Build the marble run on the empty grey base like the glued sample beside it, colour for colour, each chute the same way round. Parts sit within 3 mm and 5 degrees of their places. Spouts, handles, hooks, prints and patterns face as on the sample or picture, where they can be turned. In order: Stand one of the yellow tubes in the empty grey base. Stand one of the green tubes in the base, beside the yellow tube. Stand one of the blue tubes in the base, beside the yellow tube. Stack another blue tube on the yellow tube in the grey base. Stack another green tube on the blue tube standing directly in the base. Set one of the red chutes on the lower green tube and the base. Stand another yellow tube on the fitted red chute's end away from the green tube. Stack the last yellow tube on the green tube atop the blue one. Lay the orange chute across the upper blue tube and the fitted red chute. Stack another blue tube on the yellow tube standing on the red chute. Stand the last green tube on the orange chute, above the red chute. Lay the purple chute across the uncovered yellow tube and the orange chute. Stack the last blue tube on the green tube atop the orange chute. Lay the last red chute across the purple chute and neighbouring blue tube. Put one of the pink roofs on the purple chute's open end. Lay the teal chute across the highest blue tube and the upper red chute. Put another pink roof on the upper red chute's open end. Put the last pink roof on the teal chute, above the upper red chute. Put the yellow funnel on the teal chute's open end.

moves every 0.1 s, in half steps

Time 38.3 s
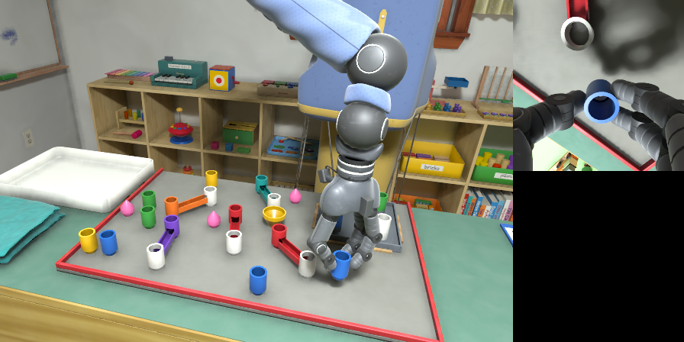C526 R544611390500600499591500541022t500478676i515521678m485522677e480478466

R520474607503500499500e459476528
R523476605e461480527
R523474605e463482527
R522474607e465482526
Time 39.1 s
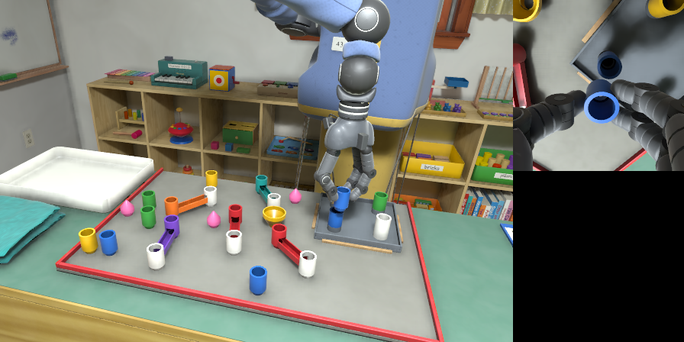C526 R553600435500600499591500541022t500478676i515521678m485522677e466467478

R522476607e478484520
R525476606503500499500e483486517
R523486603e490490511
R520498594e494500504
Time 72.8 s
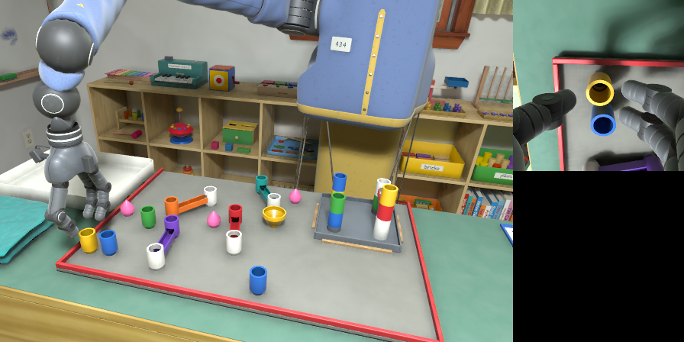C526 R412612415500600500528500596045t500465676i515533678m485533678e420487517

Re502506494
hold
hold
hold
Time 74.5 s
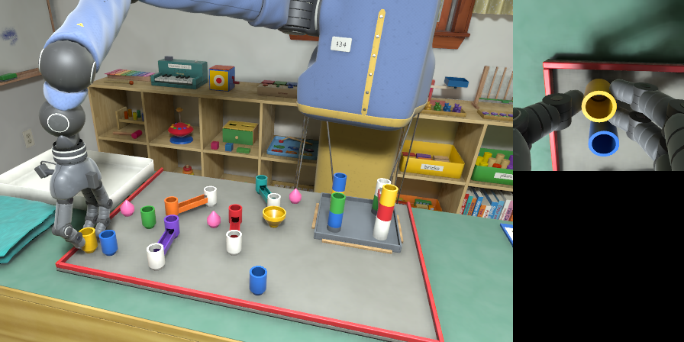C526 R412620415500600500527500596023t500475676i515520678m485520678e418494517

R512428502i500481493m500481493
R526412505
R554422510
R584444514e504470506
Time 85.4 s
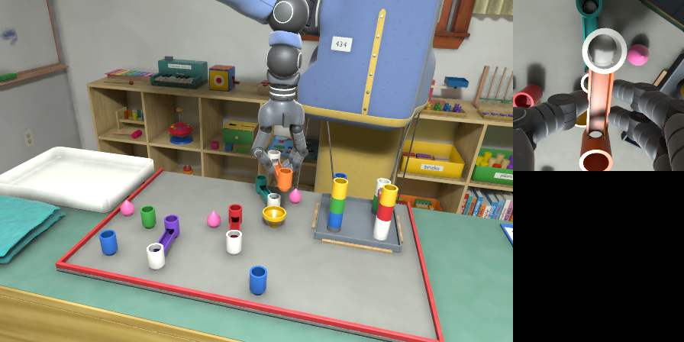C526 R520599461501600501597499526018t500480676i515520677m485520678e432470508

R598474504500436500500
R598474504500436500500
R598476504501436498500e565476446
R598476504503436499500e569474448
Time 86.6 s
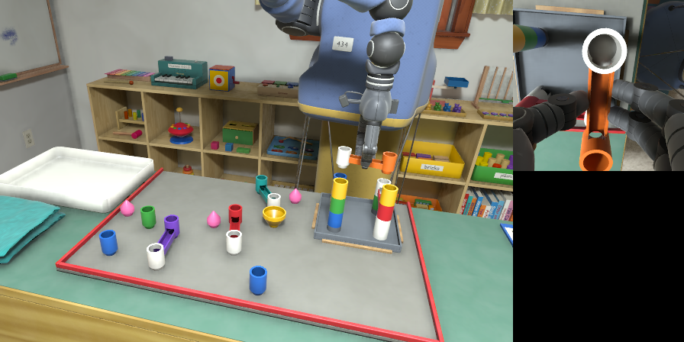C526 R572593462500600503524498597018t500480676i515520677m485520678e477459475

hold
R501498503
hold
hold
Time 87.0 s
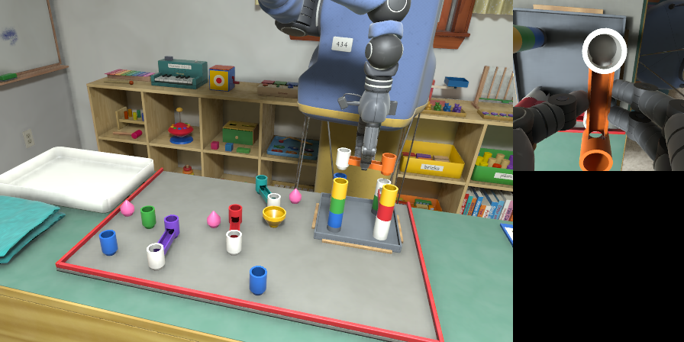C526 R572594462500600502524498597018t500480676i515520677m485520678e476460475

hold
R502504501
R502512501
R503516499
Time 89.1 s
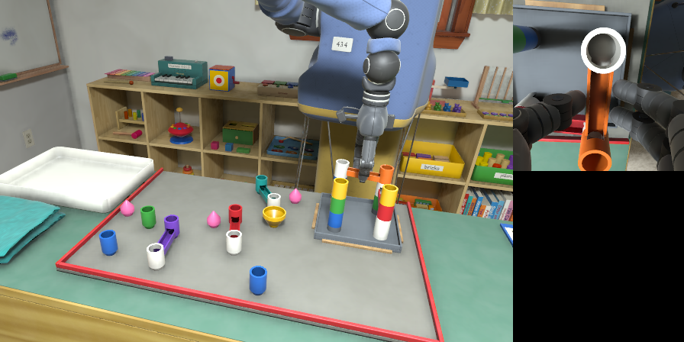C526 R572602462500600502524498597025t500476676i515523677m485524677e477467471

R502498501i500506501
R502494501t500494501i500505501m500505501
R502476501i500504501e492484510
R501454498t500497500m500503500e489466519
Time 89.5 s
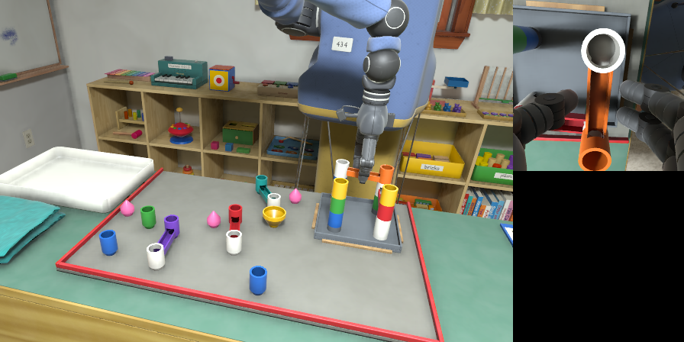C526 R572600462501600502524497597043t500467677i515532678m485532678e477466472

R496426494500500500500m500502500e482448534
R485414482500502500500e472444543
R464424458500508500500e461456546
R446452435500512500500e455480539
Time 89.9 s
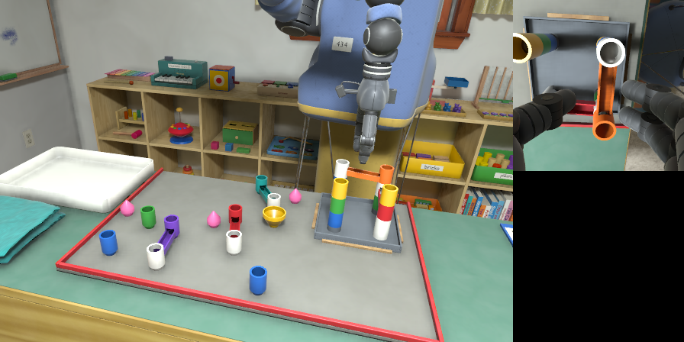C526 R568585458501600502526498596046t500465676i515533678m485533678e472455480

R435484420500516500500e455504527
R429508418499518502500e461518516
R429518418499518502500e467522510
R431522419497518501500e470526507
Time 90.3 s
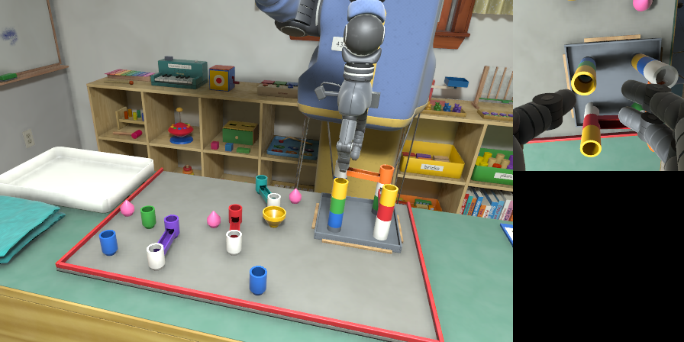C526 R553584441501600503538497592046t500465676i515533678m485533678e463457485

R431522419497518501500e473528503
R428522420497518503500e479528499
R429520418497520503500e484526499
R431522419497520501500e487528495
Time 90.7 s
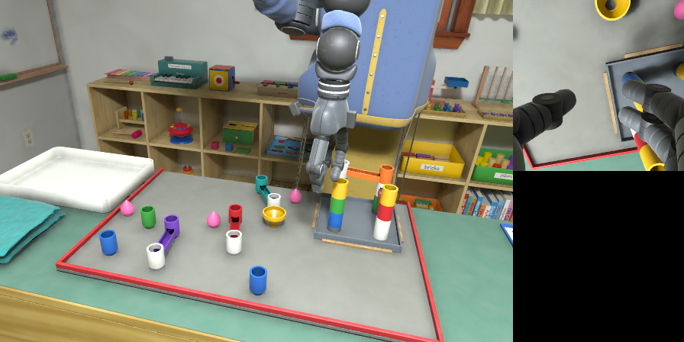C526 R539589425501600502549498587046t500465676i515533678m485533678e459462485

R431522419497518501500
R429520418497518503500
R429520418497520503500
R431522419497520503500e506528483
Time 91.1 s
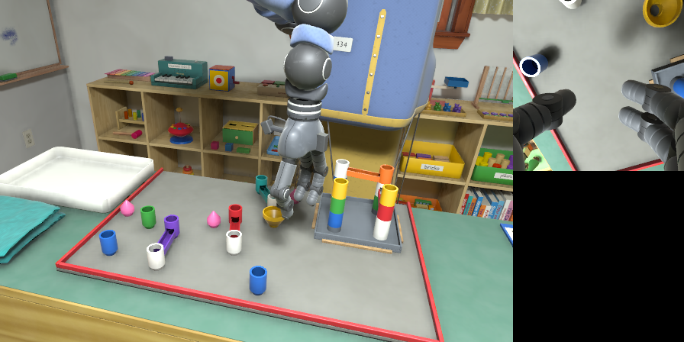C526 R522594406501600501562498578046t500465676i515533678m485533678e457468483

R433526419497518503500
R437536425497516503500
R448554437497512501500
R461564453497508501500
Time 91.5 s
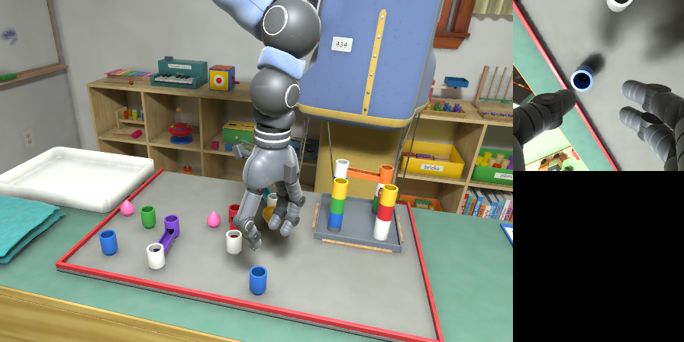C526 R508602390501600501571499571046t500465676i515533678m485533678e459475479

R481560474
R496544492e507530486
R504520501
hold
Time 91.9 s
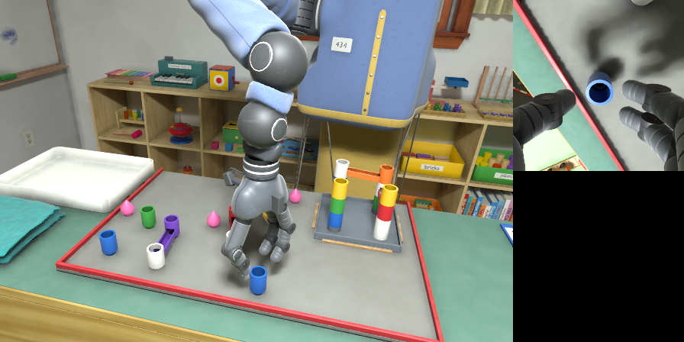C526 R505612387500600501572499570046t500465676i515533678m485533678e460481476

hold
hold
R503514499t500505500i500495500m500495500
R503528499
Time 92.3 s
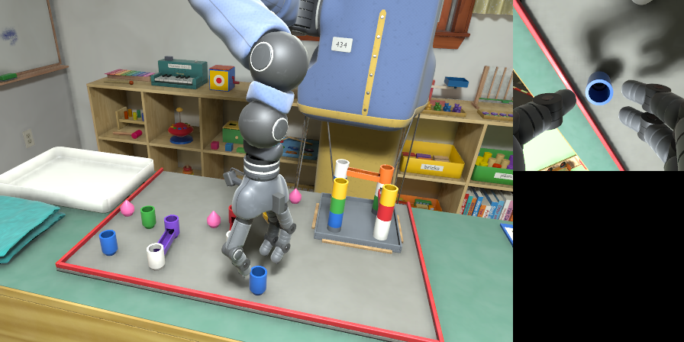C526 R505613387500600500572500570045t500466676i515532678m485533678e460482476

R502538501t500505500i500495500m500495500
R502534501t500505500i500495500m500495500
R504526501t500505500i500495500m500495500
R504516501t500505500i500495500m500495500
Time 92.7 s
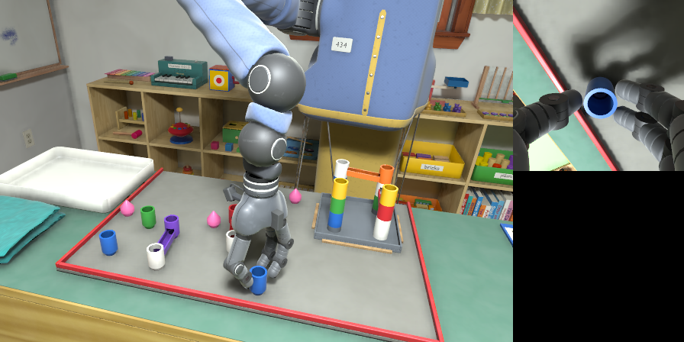C526 R505620386500600500572500570031t500473676i515526678m485526678e460487475

Rt500505500i500495500m500495500
Rt500499500i500498500m500495500
Rt500501500m500499500
Rt500510496i500492497m500493497
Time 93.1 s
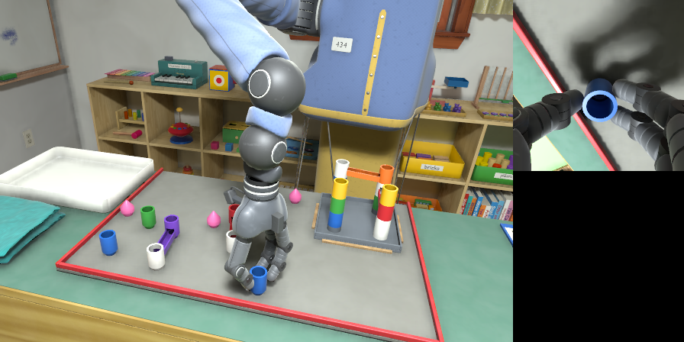C526 R505621386500600500572500570027t500473677i515523679m485522678e460488474

R501496503t500520493i500486495m500488495
R503480503t500517494i500488496m500489496
R509460505t500517494i500486496m500488496
R532442518i500486495m500487496
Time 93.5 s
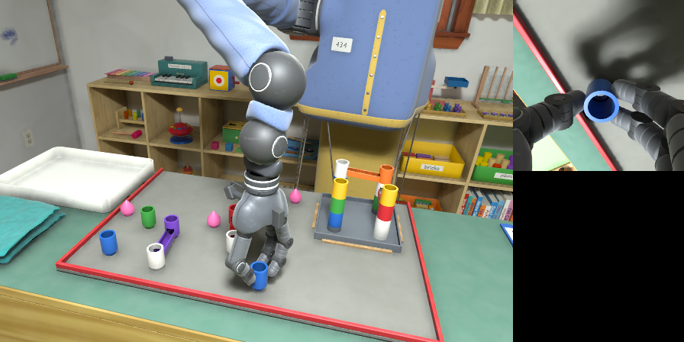C526 R505618387500600500572500570023t500477676i515522678m485522678e459486475

R558436535e509460505
R577438548e513456505
R588444552t500519492i500484494m500486495
R590448552t500522491i500482494m500484494
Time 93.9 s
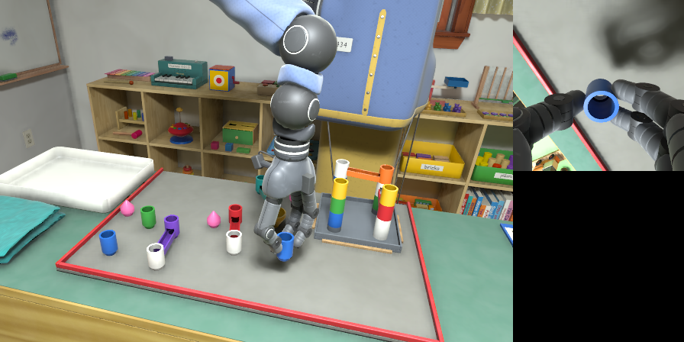C526 R520605396500600499572501570023t500477676i515522678m485522678e461476477

R589450554503500499500t500524490i500480493m500482493
R590452557
R593452556e528472493
R593450556503500499500
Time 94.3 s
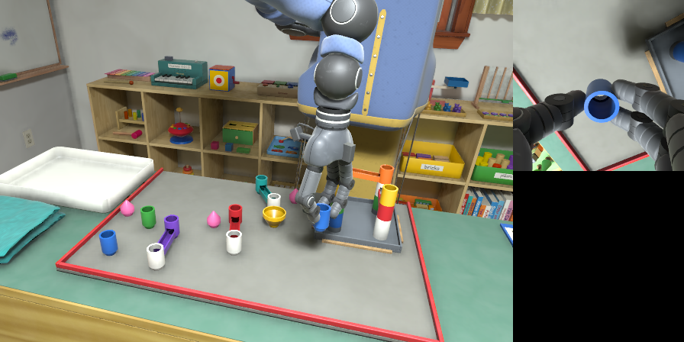C526 R538596407500600499572500570022t500477676i515522678m485522678e465470477

R591450555
R591452555
R591452555503500499500
R591450555e539472490
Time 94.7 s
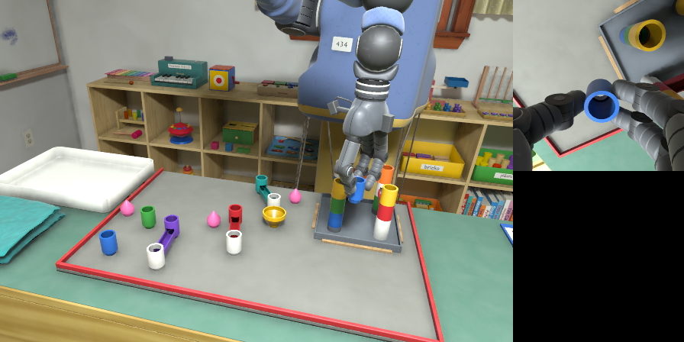C526 R557585418500600500572500570022t500477676i515522678m485522678e472464475

R589452554503500499500e544472490
R589460554e545480486
R582474550503500499500e541490485
R558500535
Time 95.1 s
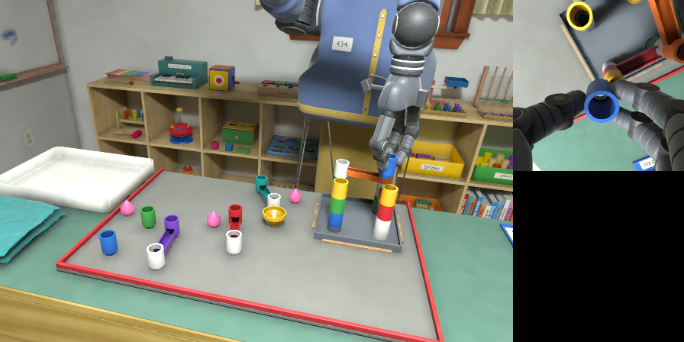C526 R575577429500600501572499570022t500477676i515522678m485522678e482458473

R532520518
R511520506
hold
hold
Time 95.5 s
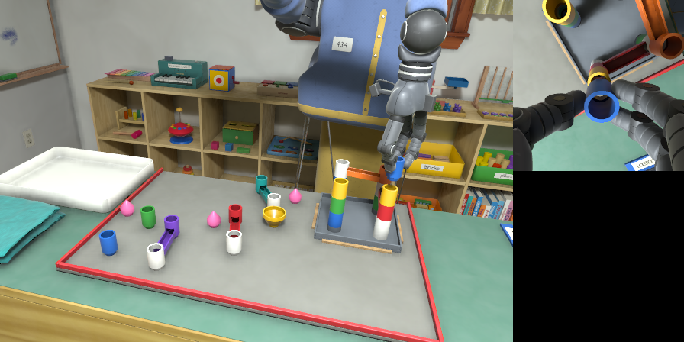C526 R579581431501600501572498570022t500477676i515522678m485522678e484461471

hold
R504504501
R503512499502500501500
R503518499
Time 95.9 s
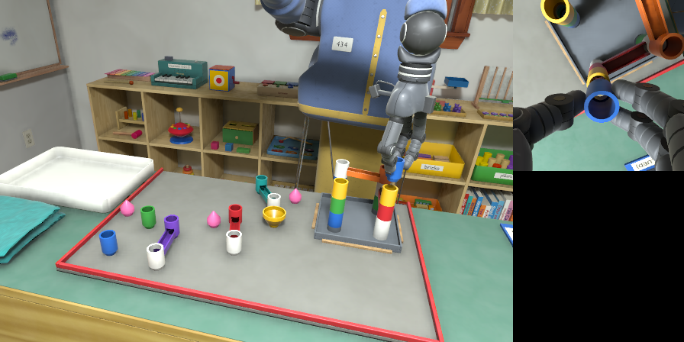C526 R579582432501600502572498570022t500477676i515522678m485522678e484462470

R503520499
R504518501499500502500
R504514501
R504514501
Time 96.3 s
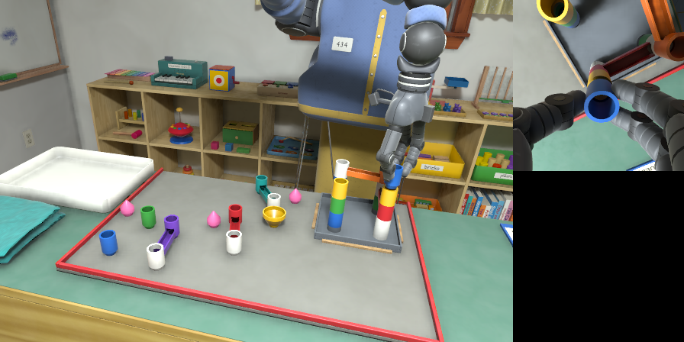C526 R579586431500600502572498570022t500477676i515522678m485522678e485464469

R502518501
R502520501
R502520501
R502516501
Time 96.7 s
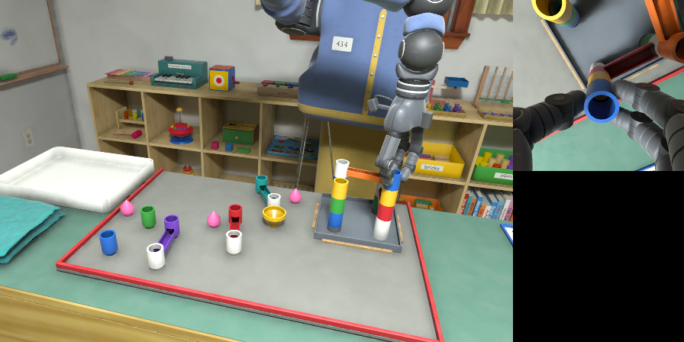C526 R579589431500600502572498569022t500477676i515522678m485521677e485466468

hold
hold
R501504503t500512496i500490497m500491497
R501498503t500499500i500499500m500499500
R504498501t500499500i500501500m500501500
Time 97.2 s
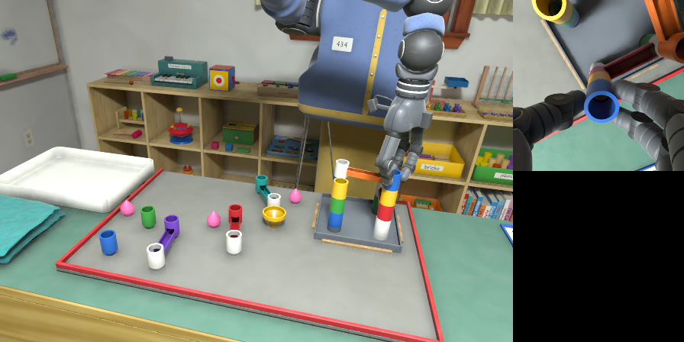C526 R579589431500600502572498570024t500476676i515523678m485522677e485466468

R504498501t500498500i500502500m500502500
Rt500497500i500503500m500503500
Rt500492500i500509500m500509500
Rt500490500i500511500m500511500
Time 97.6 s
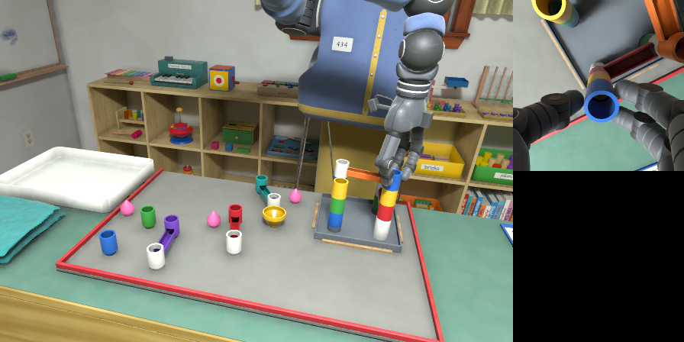C526 R579589431500600502572498570032t500472676i515527678m485526678e485466468

R502486501t500493500i500508499m500508500
R501468503i500503500e499478510
R493446502e491464520
R480426502e476454532
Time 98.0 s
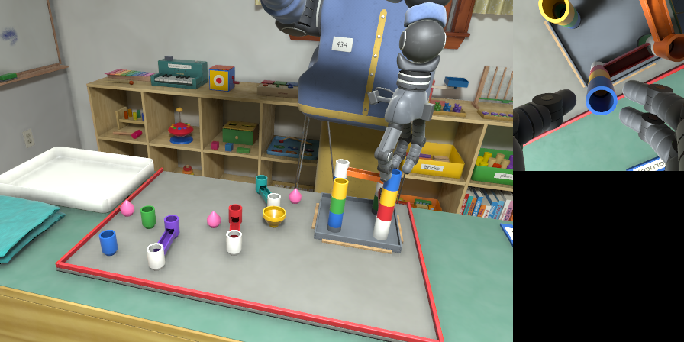C526 R578583431500600502572499570046t500465676i515534678m485534678e484462470

R450440504500502500500
R418478505500504500500
R396512506500506500500
R390522506500508500500e417516543
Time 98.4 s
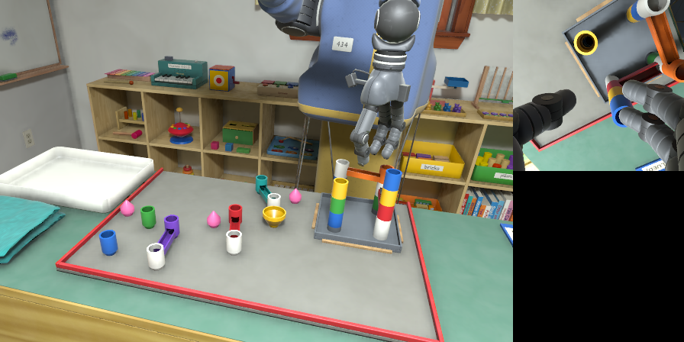C526 R563577432500600501574499568046t500465676i515534678m485534678e471459479

R394524507500508500500
R396522508499508502500
R396522506499508502500
R396522506499510502500e430518550
